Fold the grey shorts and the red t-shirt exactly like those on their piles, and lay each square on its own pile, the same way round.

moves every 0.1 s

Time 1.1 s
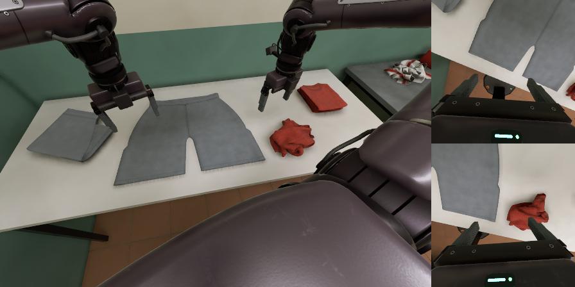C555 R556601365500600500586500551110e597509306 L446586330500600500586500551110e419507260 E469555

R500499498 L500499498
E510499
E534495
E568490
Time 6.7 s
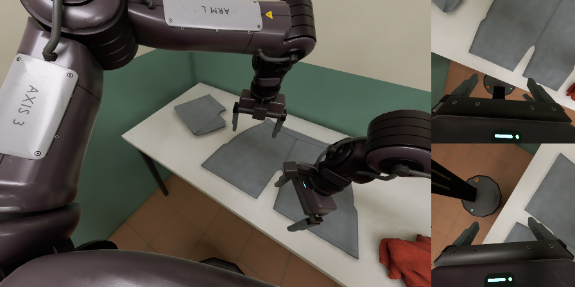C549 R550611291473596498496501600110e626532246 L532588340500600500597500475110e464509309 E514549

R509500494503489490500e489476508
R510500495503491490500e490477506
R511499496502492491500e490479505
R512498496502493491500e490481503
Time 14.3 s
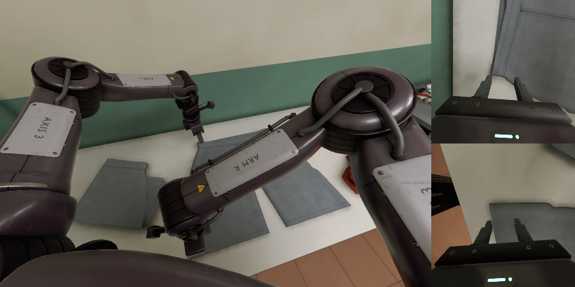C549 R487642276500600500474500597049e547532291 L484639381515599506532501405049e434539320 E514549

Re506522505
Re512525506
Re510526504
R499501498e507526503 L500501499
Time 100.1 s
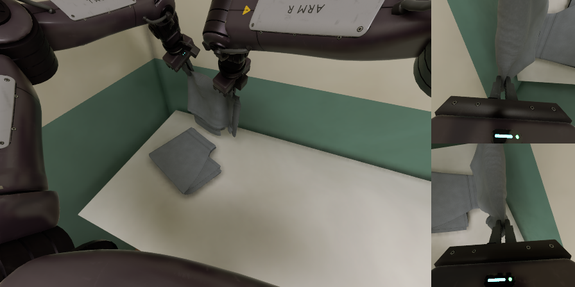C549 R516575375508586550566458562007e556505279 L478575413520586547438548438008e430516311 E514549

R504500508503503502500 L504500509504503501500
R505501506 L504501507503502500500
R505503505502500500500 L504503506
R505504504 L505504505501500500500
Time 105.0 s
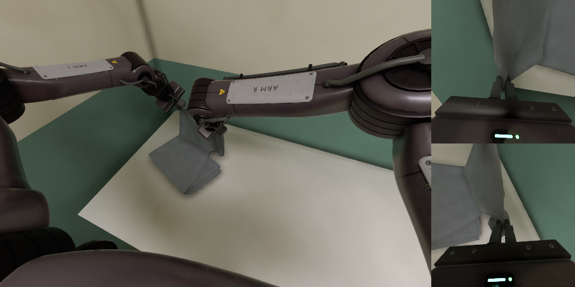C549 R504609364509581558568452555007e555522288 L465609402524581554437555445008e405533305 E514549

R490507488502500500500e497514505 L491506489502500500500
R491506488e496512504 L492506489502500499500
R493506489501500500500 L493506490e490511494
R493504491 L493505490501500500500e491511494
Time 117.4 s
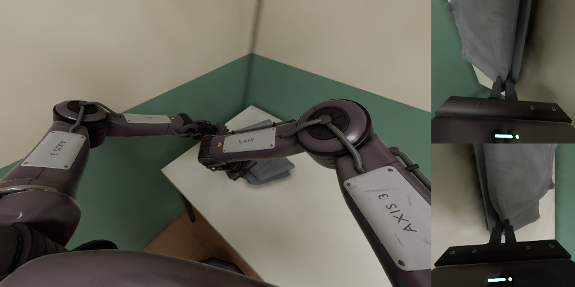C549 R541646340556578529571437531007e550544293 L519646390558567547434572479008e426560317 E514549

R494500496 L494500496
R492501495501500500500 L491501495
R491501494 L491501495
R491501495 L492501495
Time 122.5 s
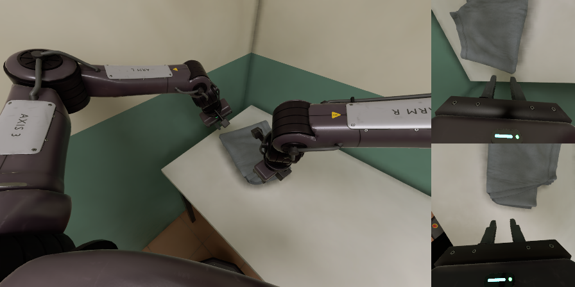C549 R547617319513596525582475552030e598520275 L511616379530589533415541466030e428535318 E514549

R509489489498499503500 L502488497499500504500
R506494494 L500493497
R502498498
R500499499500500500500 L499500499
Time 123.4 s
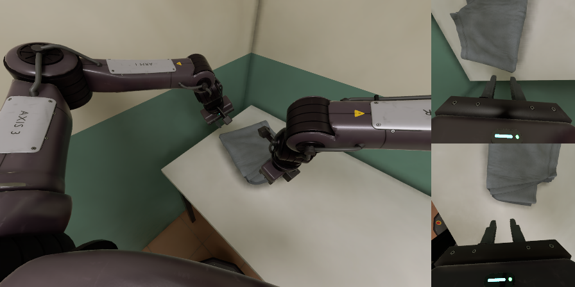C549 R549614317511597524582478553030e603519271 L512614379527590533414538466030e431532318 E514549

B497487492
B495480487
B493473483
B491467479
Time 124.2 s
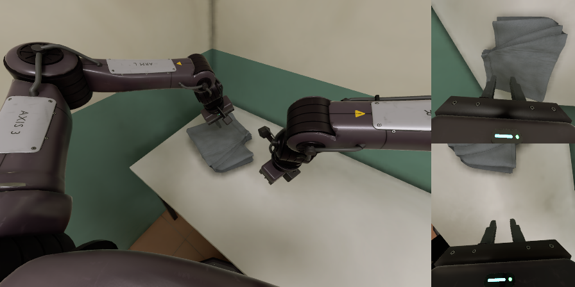C549 R550614317511597524582478553030e603519270 L512614379527590533414538466030e431532317 E514549

B485443463
B484439461
B483437459
B482435458
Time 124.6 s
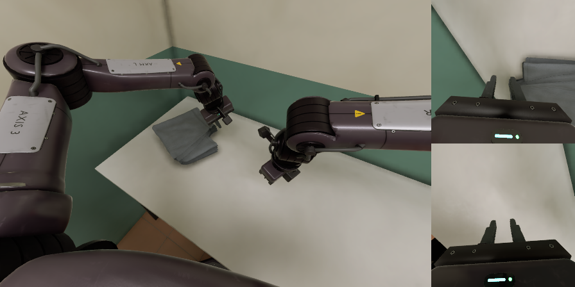C549 R550614317511597524582478553030e603519270 L512614379527590533414538466030e431532317 E514549

B481433457
B481433457
B482433457
B482434457
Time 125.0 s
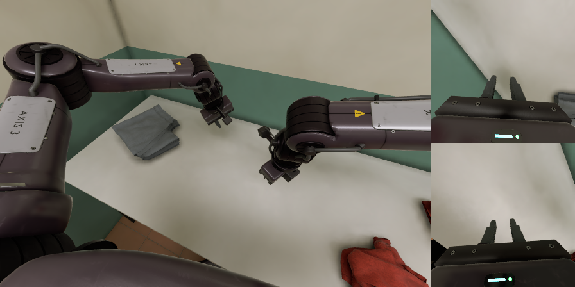C549 R549614317511597524582478553030e603519271 L511614379527590533414538466030e430532318 E514549

B483436458
B483438459
B484440461
B485444464
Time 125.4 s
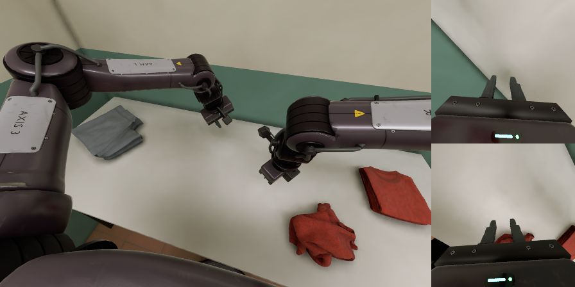C549 R549615317511597524582478553030e602519271 L511614379527590533414538466030e430532318 E514549

B487448467
B488453470
B489458473
B490464477
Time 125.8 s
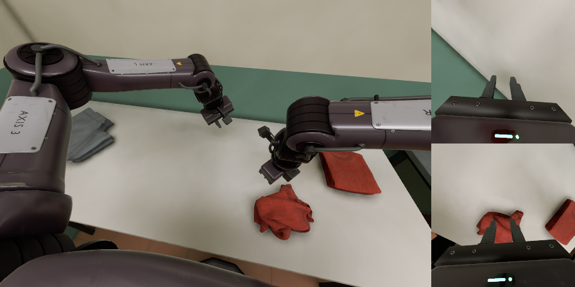C549 R549615317511597524582478553030e602519271 L511614379527590533414538466030e430532318 E514549

B492470481
B494476484
B496482488
B498489493
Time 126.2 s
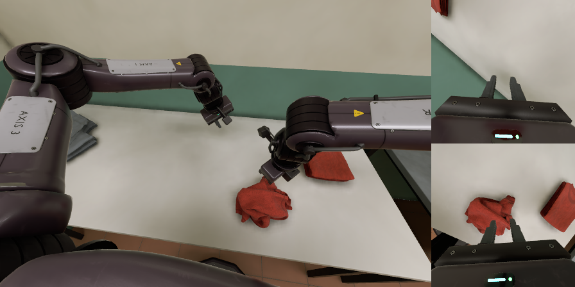C549 R549614317511597524582478553030e602519271 L511614379527590533414538466030e430532318 E514549

hold
hold
hold
hold
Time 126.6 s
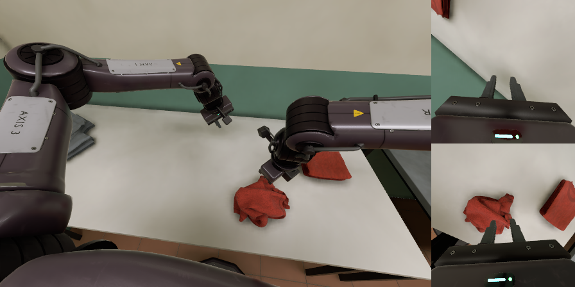C549 R549615317511597524582478553030e602519271 L511614379527590533414538466030e430532318 E514549

hold
hold
hold
hold
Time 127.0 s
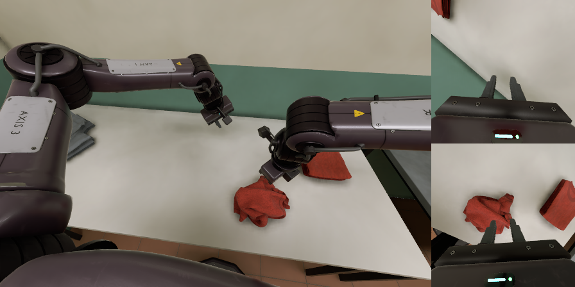C549 R549615317511597524582478553030e603519271 L511614379527590533414538466030e431532318 E514549

hold
E498501
E481506
E452514
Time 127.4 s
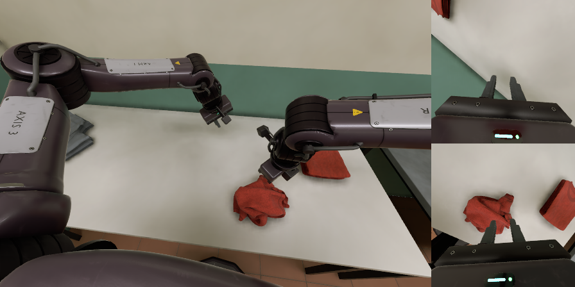C549 R548614318510597524581478554030e602519273 L509614379527590533415538464030e429532317 E513549

E424522
E411525
E419523
E447515
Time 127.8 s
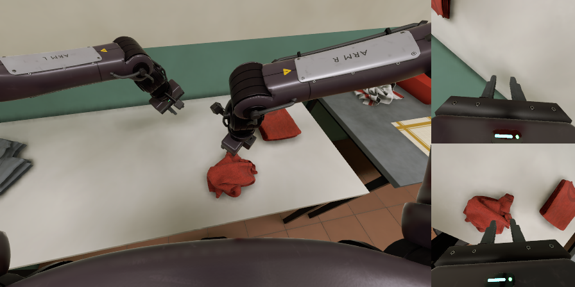C554 R520613329503597526562478576030e585517301 L465612376516590540429538441030e407531293 E496554

hold
hold
hold
hold
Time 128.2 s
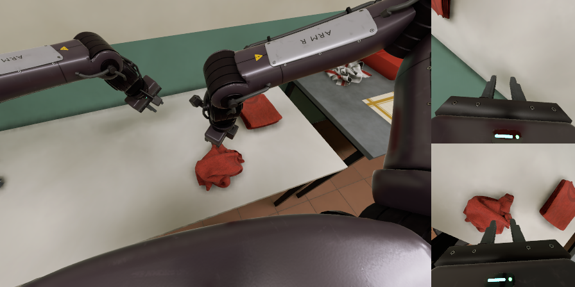C556 R507612331500597526551478583030e575516312 L446612370510590542438538432030e399530280 E489556

hold
hold
R506498501499498500500 L505499489499498499500
R511497503499495501503 L509500479497495498500
R515497503499494502500 L512500474496493498500
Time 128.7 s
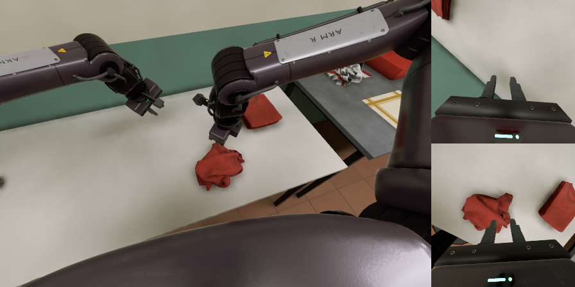C556 R510611332498597525547479586030e579516311 L448612365510591539442538428030e398530279 E489556

R517497503498493502506 L514501472496492497503
R518496504497492502500 L514502469495492496500
R518496505497492502503 L514503467495491496500
R518496506498491502500 L515504466494490496500e499500499
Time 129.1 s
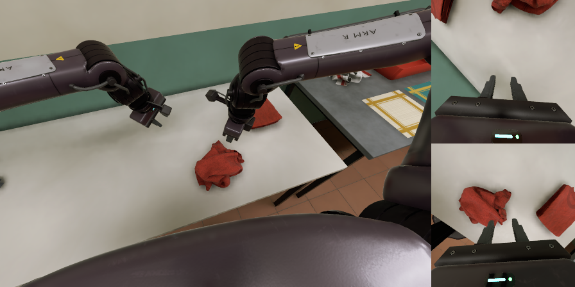C556 R517610334492598520537484592039e590519307 L454613351510593534454535418033e396531277 E489556

R519495506498490502503 L516505466494490496500
R521495505497490502500 L517506465493490496500
R521496505497490502504e520504487 L518508465493489495500
R520496506497489502500 L517509466493488495500
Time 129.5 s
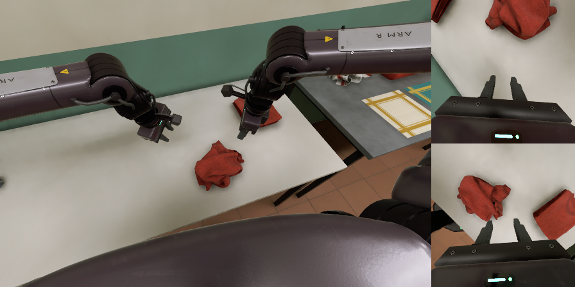C556 R526608337486598514522489597046e601521301 L461617337512596527471529409033e394532277 E489556

R519496506497489502503 L517510467493487495503
R519496506497489502500 L516511468492487495500
R518496505496488502504 L517512470492487494505
R516496504496487502500 L516512472492487494500e503509504
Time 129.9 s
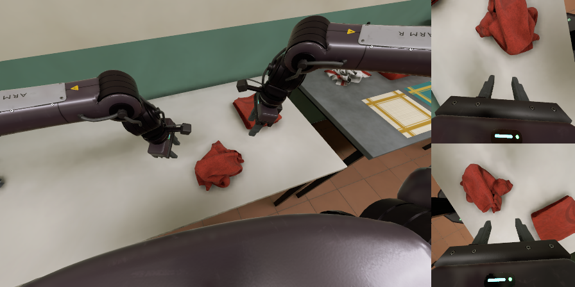C556 R534607340480598506505495600053e608524296 L469622323515597518492519402038e394536278 E489556

R515497504497488503504 L515513475492487494500e503509504
R514497504497488503500 L514514478492487494500e503511504
R512498503496488502503 L514515481492487494500
R509498502497488502500 L513514485493487495500
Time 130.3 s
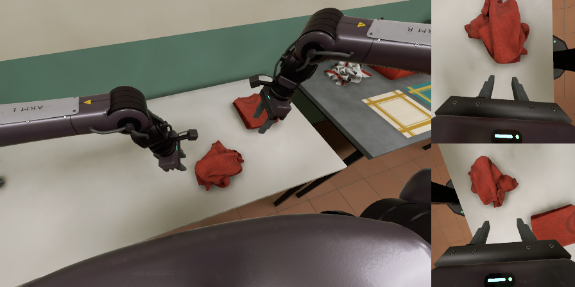C556 R540606342476597497489500599060e610525294 L474627316520597511511509401038e395541279 E489556

R507499501497489502500 L511515488494488496503
R506499501498493502500 L511517491496492498500
R506499501500497502500 L511519492498496499500
R506499500500498502500 L511522494499497500500
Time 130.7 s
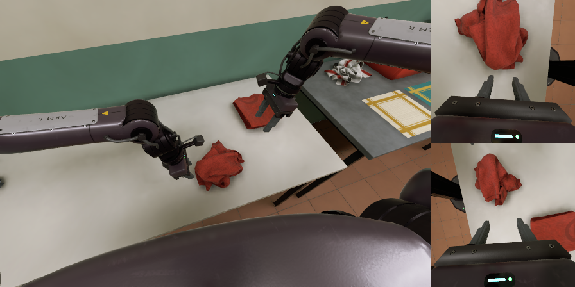C556 R543606343473596492477502597060e611525293 L480636311522597507524501403041e398546282 E489556

R505499500500498502500 L510523495499497501500
R504499500 L509522496499497501500
R503499500500499502500 L508521497499497501500
R502499500500498502500 L507519499e513508508
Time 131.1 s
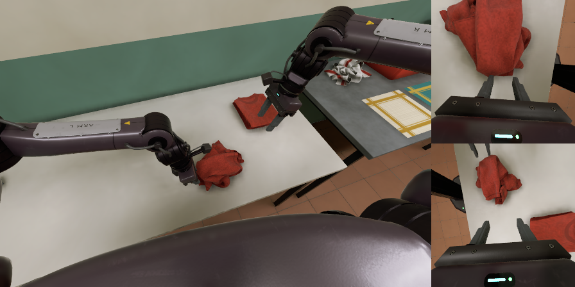C556 R545606344470595491474501597060e612526292 L484646310520598506529500404041e403553286 E489556

R502499500500498502500 L506516500500499500500
R502499499 L505513501
R501500499500499501500 L504512500
R500499499501498501500 L503510500
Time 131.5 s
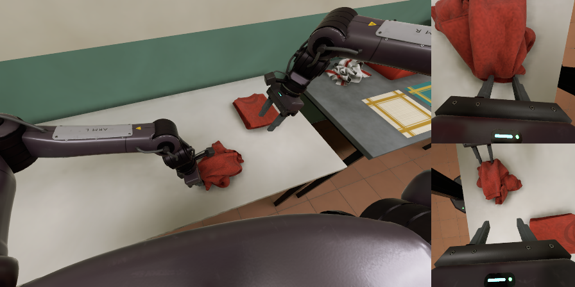C556 R546606344469595490472501596060e613527292 L487652311520598506529500404041e406556287 E489556

R500499499 L503509500
R500499499500499501500 L502507500500500500497
L502505499
L501503499
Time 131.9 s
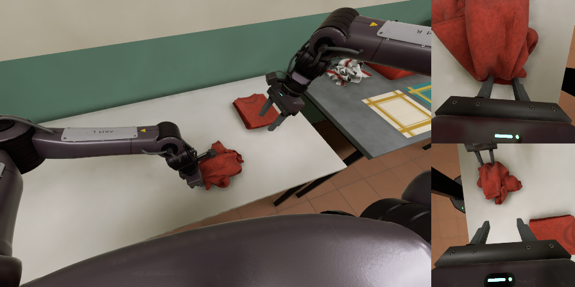C556 R546606344468594490471500596060e613527291 L488655311520598506529500404041e408558288 E489556

L500502499500500500496
L499502499500500500509
hold
hold
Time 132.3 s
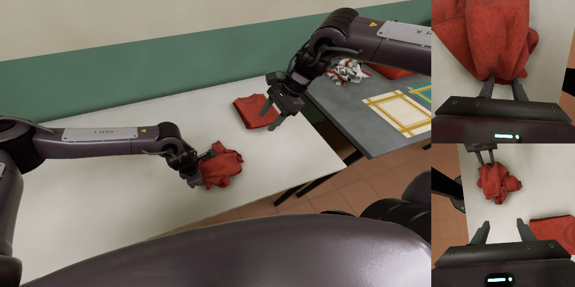C556 R546606344468594490471500596060e613527292 L488655311520598507529501404038e408558288 E489556

hold
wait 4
R498499498
hold
hold
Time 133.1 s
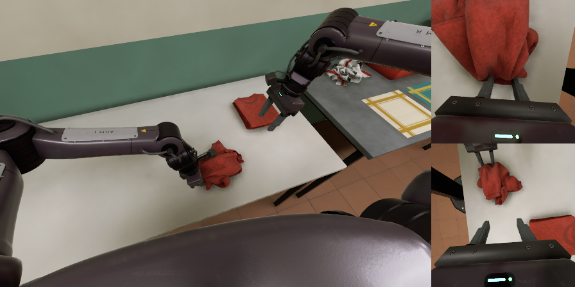C556 R546606344468594490471500596060e613527292 L488655311520598507529500404040e408558288 E489556

hold
L499502498500500500490
L499502498500500500490
L499502499499500500490
hold
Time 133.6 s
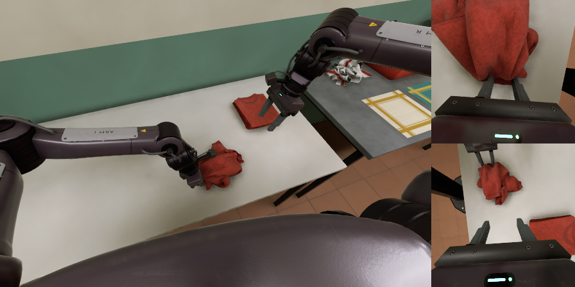C556 R546606344468594490471500596060e613527292 L488655312520598507529500404033e408558288 E489556

hold
L499502497500500501497
R499499499
L499502498499500500500
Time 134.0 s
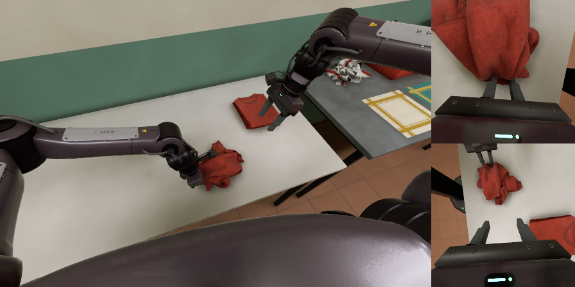C556 R546606344468594490471500596060e613527292 L488655311520598507529501404027e409558288 E489556

hold
hold
L498502498500500500490
L498502498500500500490
